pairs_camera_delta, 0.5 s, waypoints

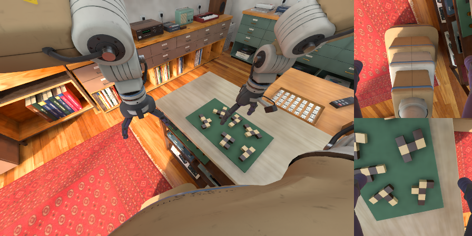R 245 -4 484, 1 62 79, -93 29 -22, 118, tips 0 -68 147, 0 67 147. L -104 38 410, 1 62 79, 93 -29 21, 126, tips 0 75 146, 0 -74 147. Base. Camera 582, -1 -61 -79

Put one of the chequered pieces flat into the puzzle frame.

R: position x=+51 y=-5 z=+92 rotation rx=+0.2 ry=-3.4 rz=-4.1 grip=-33 thumb thumb_x=+0 thumb_y=+14 thumb_z=-1 index index_x=+0 index_y=-22 index_z=-1 | L: position x=+0 y=+0 z=+0 rotation rx=+0.0 ry=+0.1 rz=+0.0 | base forward=+0 left=+0 turn_left=+0.0
